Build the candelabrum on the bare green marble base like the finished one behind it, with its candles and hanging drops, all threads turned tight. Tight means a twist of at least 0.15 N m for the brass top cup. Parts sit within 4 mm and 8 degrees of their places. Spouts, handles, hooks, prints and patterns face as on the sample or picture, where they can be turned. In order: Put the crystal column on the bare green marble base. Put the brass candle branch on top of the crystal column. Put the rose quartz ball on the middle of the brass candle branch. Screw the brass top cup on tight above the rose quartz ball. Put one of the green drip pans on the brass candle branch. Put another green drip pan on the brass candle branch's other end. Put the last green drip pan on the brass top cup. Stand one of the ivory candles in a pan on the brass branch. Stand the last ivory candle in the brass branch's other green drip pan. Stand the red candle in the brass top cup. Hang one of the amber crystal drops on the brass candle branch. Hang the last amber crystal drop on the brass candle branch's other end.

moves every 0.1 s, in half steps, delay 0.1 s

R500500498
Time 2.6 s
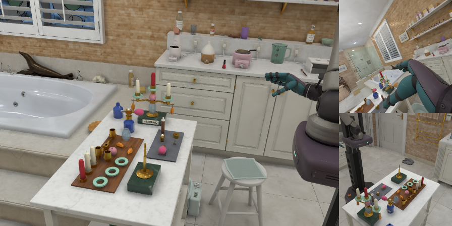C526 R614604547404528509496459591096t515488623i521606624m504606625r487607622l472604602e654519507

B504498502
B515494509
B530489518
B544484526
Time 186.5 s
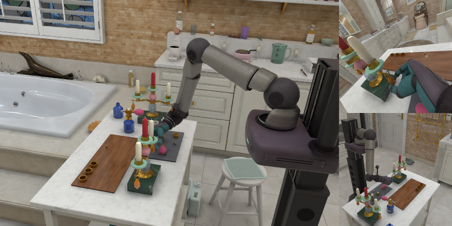C526 R488672519495553415400498504008t517529624i516560625m506544564r490542558l479541552e532568533

R501508496
R500508500
Rt499508498
hold
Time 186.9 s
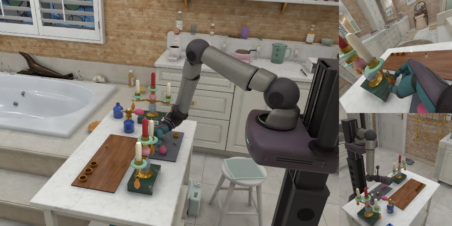C526 R488674519495553415400497505008t517529624i516560625m506544564r490542558l479541552e531569533

hold
R502500498
hold
hold
hold
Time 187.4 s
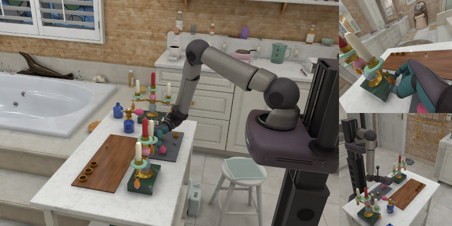C526 R488674519495553415400497505008t515529624i516560625m506544564r490542558l479541552e531569533

Rt501506499i500495499
R502500498t500502500i500498500
Rt500499500i500501500
Rt500497500i500503500
Rt500495500i500505500
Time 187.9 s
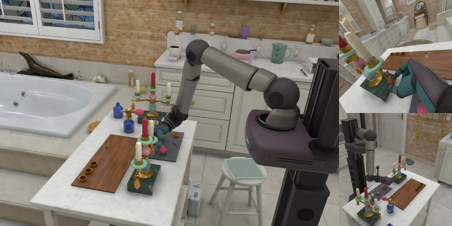C526 R488674519495553415400497505010t515528624i516561626m506544564r490542558l479541552e531569533

Rt500490500i500512499m500499504r500500502l500498502
Rt500495500m500500504l501498503
Ri499507500m500500504r500499506l500499505
Ri499502500m500500506l500500504
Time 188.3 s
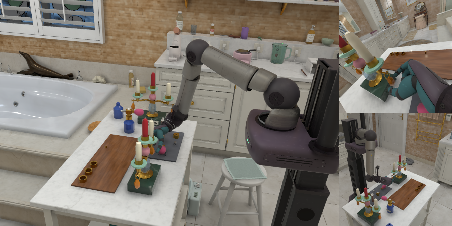C526 R488674519495553415400497505022t515520624i516571625m506544567r490542559l479539554e531569533

Rr500499505l500500503
Rm500500504r500500502
Rm500500502r500500502l500500502
hold
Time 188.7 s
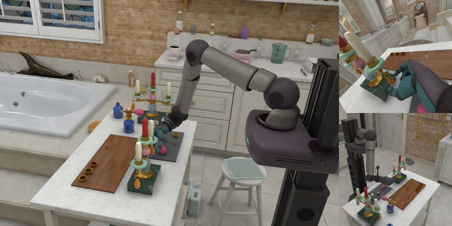C526 R488674519495553415400497505022t515521624i515573625m506543573r490540565l479539558e531569533

hold
hold
hold
hold
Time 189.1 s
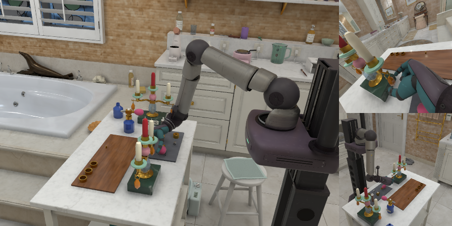C526 R488674519495553415400497505022t515521624i515573625m506543574r490541566l478539560e531569533

hold
hold
hold
hold
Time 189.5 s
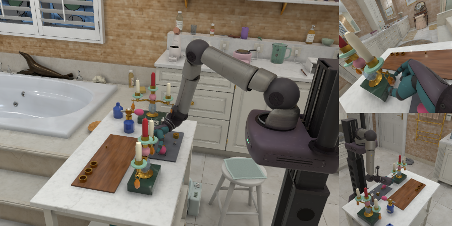C526 R488674519495553415400497505022t515521624i515573625m506543574r490541566l478539560e531569533

hold
hold
R501486506t500494500i500506500
R504468515502500500500
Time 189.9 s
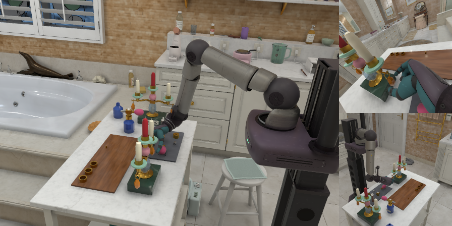C526 R488674519495553415400498505024t515520624i515574625m506543574r490541566l478539560e531569533

R510442526508500499500t500494500
R519420533516500499500
R530404537527500498500
R539396537531500499500
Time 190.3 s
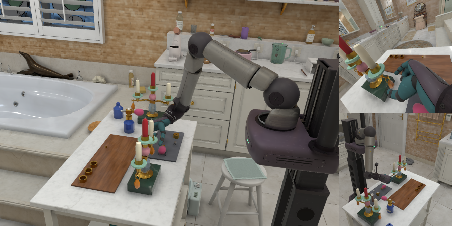C526 R490665523495557418400498505032t515514624i515579625m506543574r490541566l478539560e533562531

R541396535533500499500
R540404531529500499500
R532424525522500500500
R523446518
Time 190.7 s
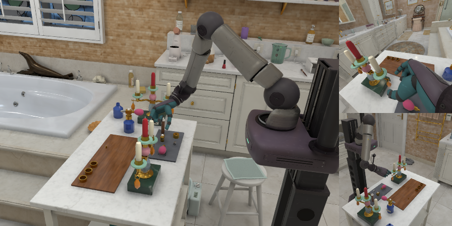C526 R496649530495571430400498505032t515514624i515579625m506543574r490541566l478539560e539542524

R515470510506498499500
R507484505
hold
hold
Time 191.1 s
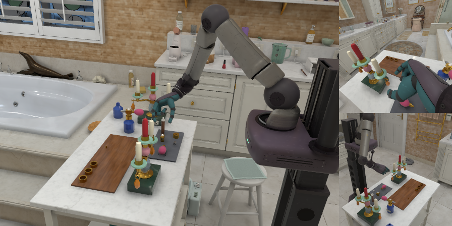C526 R498643532496574433400498504032t515514624i515579625m506543574r490541566l478539560e542536520

hold
hold
hold
hold
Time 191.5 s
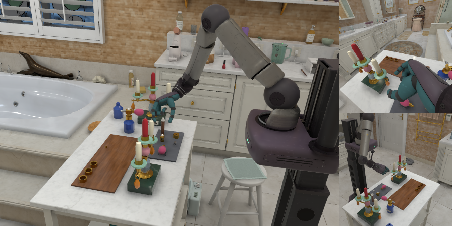C526 R498643532496574433400498504032t515514624i515579625m506543574r490541566l478539560e542535520

hold
hold
hold
hold
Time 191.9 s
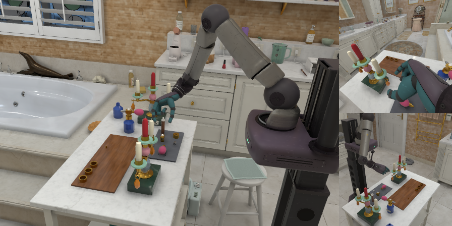C526 R498643532496574433400498504032t515514624i515579625m506543574r490541566l478539560e542535520

done
